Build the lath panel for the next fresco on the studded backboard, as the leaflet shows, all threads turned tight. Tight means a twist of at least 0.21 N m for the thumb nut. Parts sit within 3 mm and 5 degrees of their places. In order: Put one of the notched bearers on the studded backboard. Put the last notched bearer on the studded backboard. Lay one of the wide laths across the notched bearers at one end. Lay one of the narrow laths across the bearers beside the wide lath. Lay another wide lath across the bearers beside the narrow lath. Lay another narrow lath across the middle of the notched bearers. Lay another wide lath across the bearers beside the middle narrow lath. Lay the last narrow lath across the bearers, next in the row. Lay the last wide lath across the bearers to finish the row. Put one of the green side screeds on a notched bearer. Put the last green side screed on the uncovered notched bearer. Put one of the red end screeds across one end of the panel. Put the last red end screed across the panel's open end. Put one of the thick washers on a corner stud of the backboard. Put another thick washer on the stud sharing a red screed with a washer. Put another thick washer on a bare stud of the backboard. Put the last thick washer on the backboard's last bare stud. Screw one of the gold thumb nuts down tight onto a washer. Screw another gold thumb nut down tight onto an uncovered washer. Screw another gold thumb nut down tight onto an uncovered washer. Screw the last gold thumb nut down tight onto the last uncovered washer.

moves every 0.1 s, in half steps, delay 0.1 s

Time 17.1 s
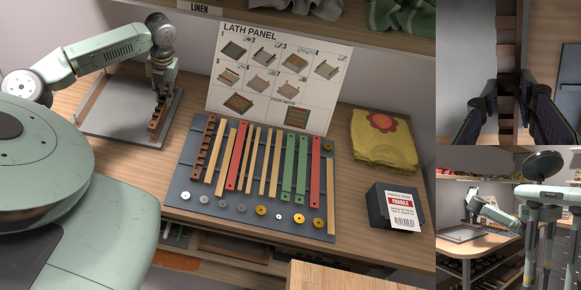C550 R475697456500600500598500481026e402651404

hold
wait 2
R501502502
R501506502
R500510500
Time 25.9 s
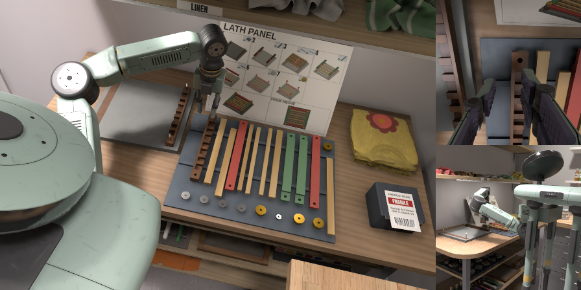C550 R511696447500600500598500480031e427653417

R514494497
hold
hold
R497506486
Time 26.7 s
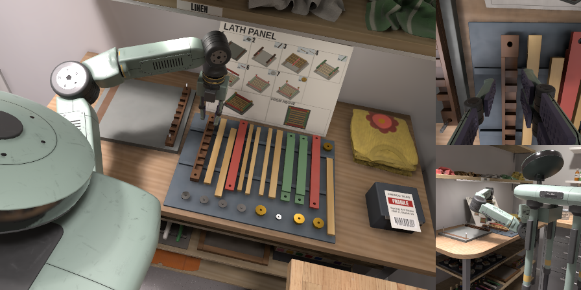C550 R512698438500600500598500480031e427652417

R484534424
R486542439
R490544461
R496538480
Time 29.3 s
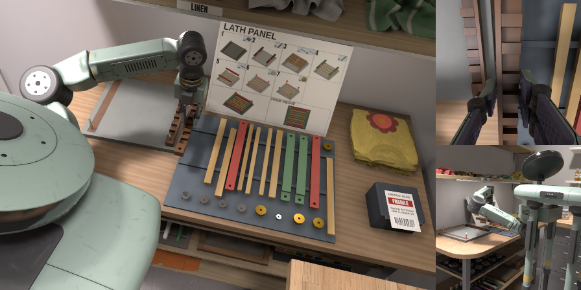C550 R495693434500600500598500480025e410652410

R418502568
R416500569
R417500566
R417500566
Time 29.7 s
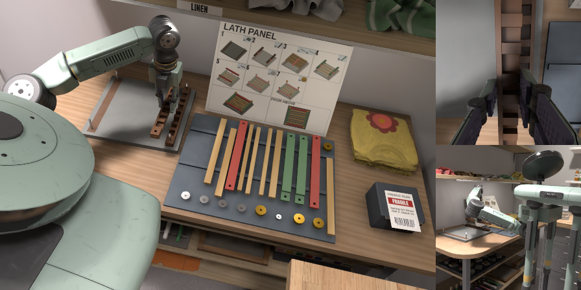C550 R477693448500600500598499480025e401656406

R416500569
R418500568
R417500566
R415500567
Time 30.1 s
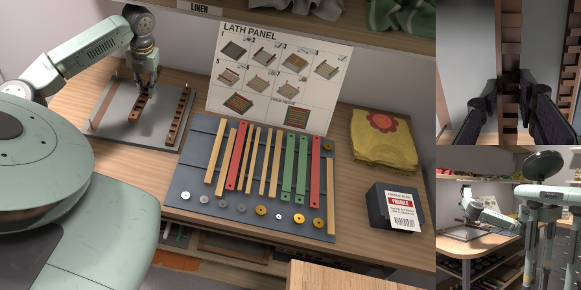C550 R459693463500600499598499480025e396659404

R417500566
R418500568
R423500564
R432500556
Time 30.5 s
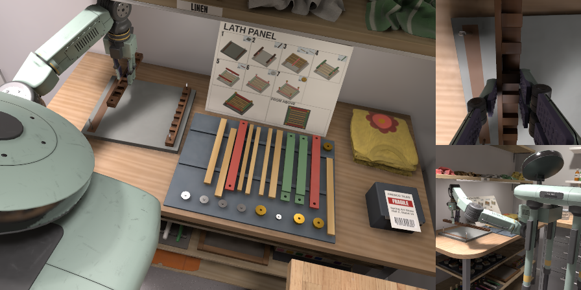C550 R440693477500600499598499480025e395660404

R444500547
R453498539
R468498528
R482500518
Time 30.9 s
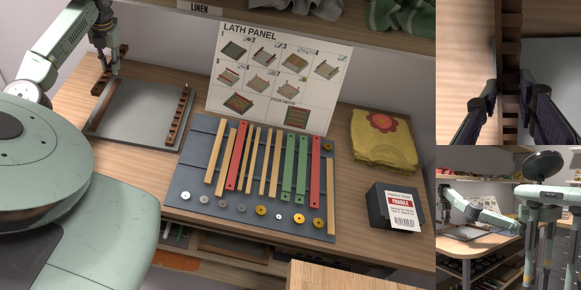C550 R426693488500600499598500480025e399661407

R491500510
hold
hold
hold
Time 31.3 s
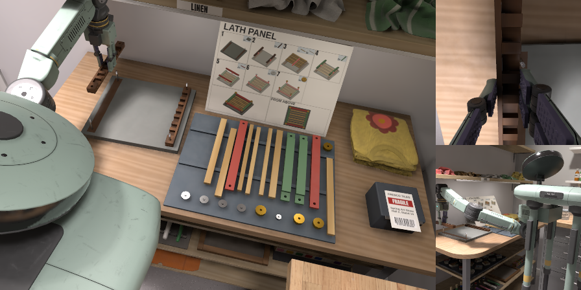C550 R424693490500600500598500480025e400661408

hold
R507500486
R515500472
R518498460
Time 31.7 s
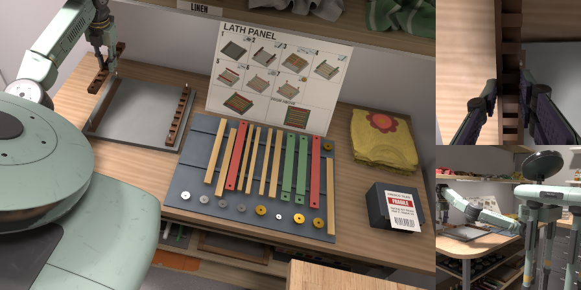C550 R426693488500600500598500480025e399661407

R522498454
R518500460
R513500473
R507500486
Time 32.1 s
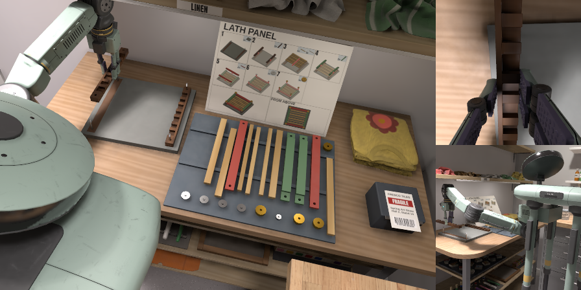C550 R430693479500600501598500480025e392661402

hold
hold
hold
R506500510
R515500520
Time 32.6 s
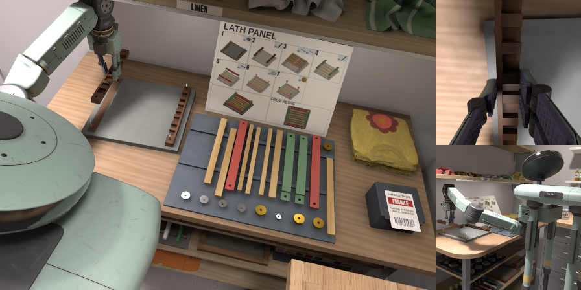C550 R430693479500600500598500480025e393661402

R522500528500498500500
R523500530500496500500
R519500525502496499500
R512500519503496501500
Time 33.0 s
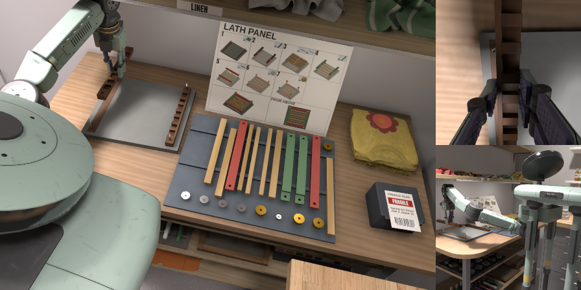C550 R434693484500600499598500482025e398660406

R506500510
hold
hold
hold
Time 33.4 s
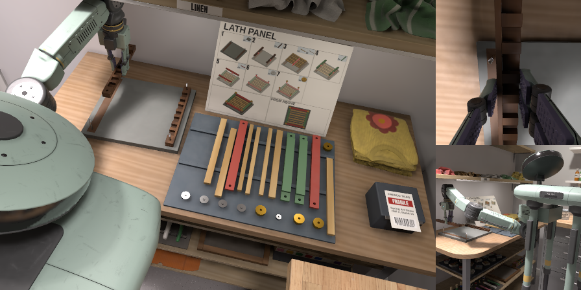C550 R436693486500600500599500484025e400660408

R493498488
R488500475
R481502458e460508475
R476502447e451508464
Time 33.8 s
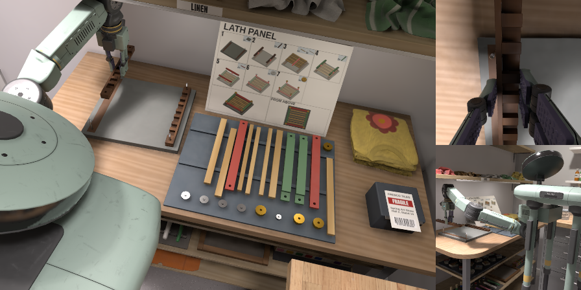C550 R435693484500600501599501484025e398660406

R470502437e446488447
R468502433497500499500e446480438
R472508442e455490449
R478512453
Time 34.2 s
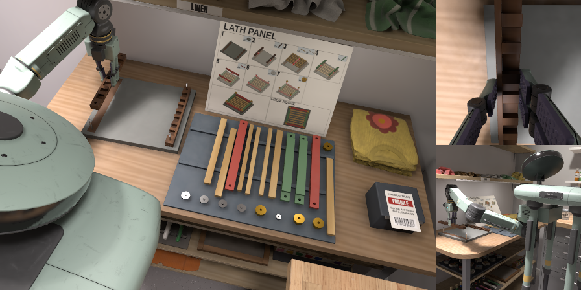C550 R428694469500600501599501484025e384659393

R488514470
R494514485
R498510494
hold
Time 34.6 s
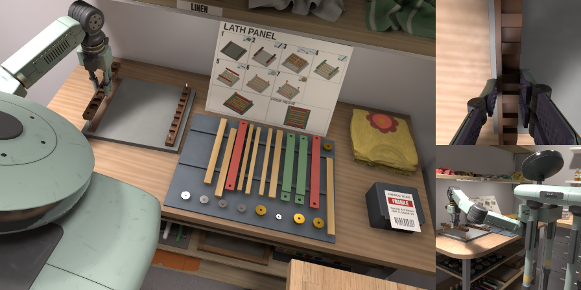C550 R426696464500600500599500484025e381660389

hold
hold
R500502500
R500504500
R500506500
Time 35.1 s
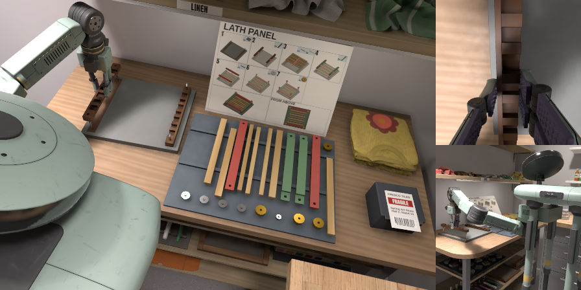C550 R426697464500600500599500484025e380660389

R500510500
R500512500
R500512500
R500510500
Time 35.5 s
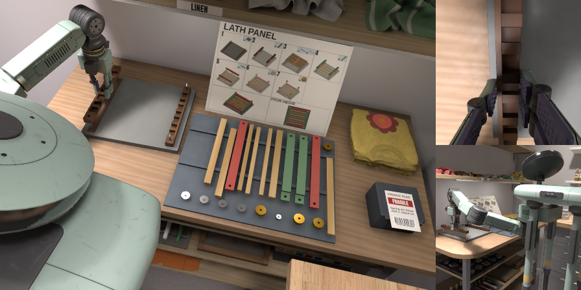C550 R426700464500600500599500484025e380661389

R500510500
R500510500
R500508500
hold
